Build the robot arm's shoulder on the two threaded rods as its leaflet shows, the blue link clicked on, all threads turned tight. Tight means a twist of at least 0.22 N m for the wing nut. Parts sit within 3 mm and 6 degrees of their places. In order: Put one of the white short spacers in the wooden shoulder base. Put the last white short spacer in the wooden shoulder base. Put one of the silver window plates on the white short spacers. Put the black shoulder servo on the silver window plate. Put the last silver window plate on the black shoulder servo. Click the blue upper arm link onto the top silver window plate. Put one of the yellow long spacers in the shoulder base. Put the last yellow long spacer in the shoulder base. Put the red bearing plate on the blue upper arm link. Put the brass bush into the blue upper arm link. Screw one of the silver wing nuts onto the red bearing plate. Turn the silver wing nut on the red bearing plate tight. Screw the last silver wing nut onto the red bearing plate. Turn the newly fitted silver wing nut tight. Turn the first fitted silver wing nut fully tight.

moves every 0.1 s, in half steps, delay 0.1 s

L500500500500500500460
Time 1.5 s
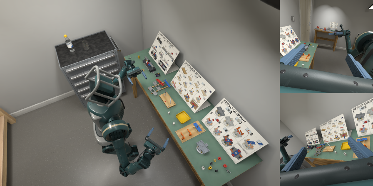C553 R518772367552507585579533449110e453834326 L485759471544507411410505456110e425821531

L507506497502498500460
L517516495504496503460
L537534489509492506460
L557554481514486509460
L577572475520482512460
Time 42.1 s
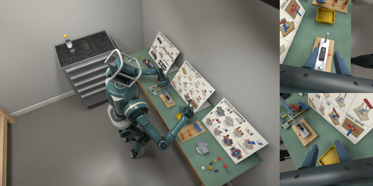C553 R576823449506570571600500492045e523819367 L544830491531571436410500457040e466821557

L409498576510492507500e414492555
L406526579510490507500e392496550
L413548571508492507500
L424564562507492504500
L441568548505494504500
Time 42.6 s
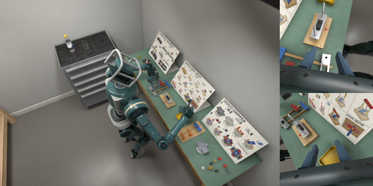C553 R576822449506570571600500492045e523819367 L520831511533578446414500448052e443818571

L461566532505496504500
L480554517
L492538506
L497520503
L499508502
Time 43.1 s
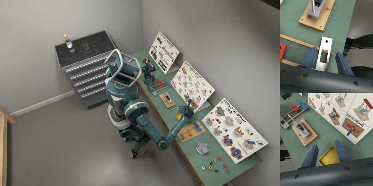C553 R576822449506570571600500492045e523819367 L512845517533580449416500446052e426817573

L500502500
hold
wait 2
L502508501
L501518503
L501528503
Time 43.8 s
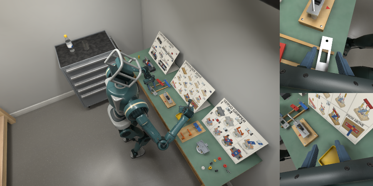C553 R576822449506571571600500492045e523819367 L512846517533580449416500446052e426817572

L500530500
L500524500
L500516500
hold
hold
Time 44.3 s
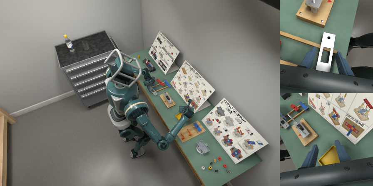C553 R576822449506571571600500492045e523819367 L512853518533580449416500446052e425819571

L500500500500498500460
L500500500500498500460
L500500500500500500460
L502500501500500500461
hold
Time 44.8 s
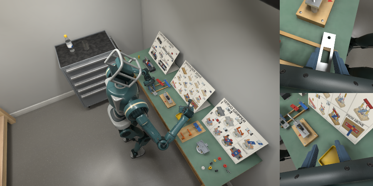C553 R576822449506571571600500492045e523819367 L512853518533580449416500446036e424819571

L500500500
hold
hold
L500488500
L500476500
L504458495500502500500
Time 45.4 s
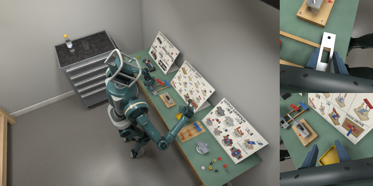C553 R576822449506571571600500492045e523819367 L513852518533580449416500445035e425819571

L509444486
L523430465500504500500
L540424446500506500500
L554432427502510501500
L562444415500510500500
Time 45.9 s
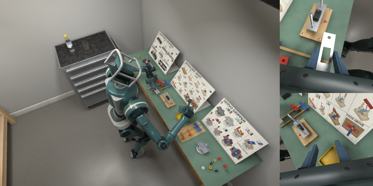C553 R576822449506571571600500492045e523819367 L519835509531580448414500449035e438818571

L566458412500510500500
L562470417500510500500e604500443
L551480430498508499500e579498447
L540488446498506499500e557496459
L528494465
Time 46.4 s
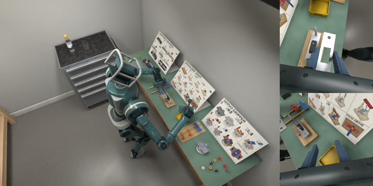C553 R576823449506571571600500492045e523819367 L535826487525580446410499457035e467819558

L517496478501502498500
hold
hold
L500500500
hold
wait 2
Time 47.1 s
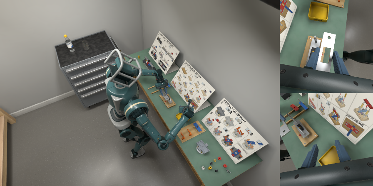C553 R576822449506571571600500492045e523819367 L538825483525580446409500458035e473818554

L507500504
L517500507
L528500511498500499500
L537504516498498499500
L536508518498498499500
L529510513
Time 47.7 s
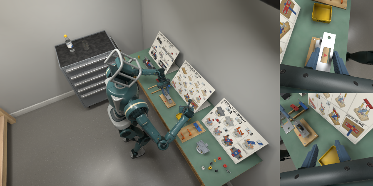C553 R576822449506571571600500492045e523819367 L542826485525580445409500458035e475817554

L515510507
L506510502
L500508500
L500506500
L500506500
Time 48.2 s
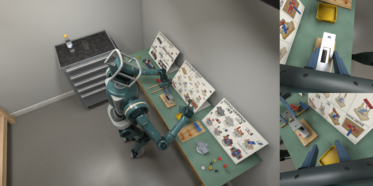C553 R576822449506571571600500492045e523819367 L547828487526579445410500457035e475817553

L500506500
hold
hold
hold
L500510500498500499500
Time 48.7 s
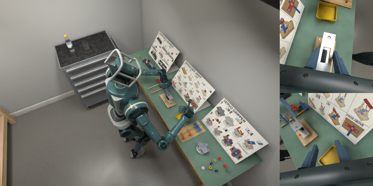C553 R576822449506571571600500492045e523819367 L547830487526579445410500457035e475817553

L500522500
L500538500
L500548500
L500546500
L500536500
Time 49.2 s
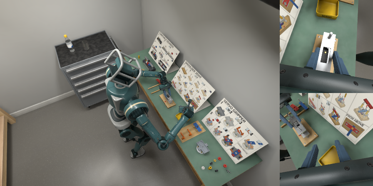C553 R576822449506571571600500492045e523819367 L547838487526579444410499457035e472820553

L500524500
L500516500
L500512500
L500510500
hold
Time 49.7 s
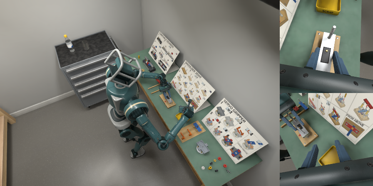C553 R576822449506571571600500492045e523819367 L547844487526579444410500457035e470822552

hold
L500500500
hold
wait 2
L500500500500500500510
hold
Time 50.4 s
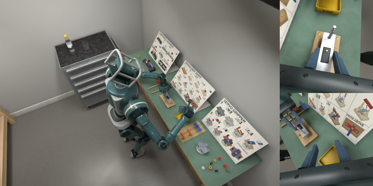C553 R576822449506571571600500492045e523819367 L547844487526579444410500457035e470822552

hold
hold
L500496500
L501488498
L498476499
L497462501499496502500
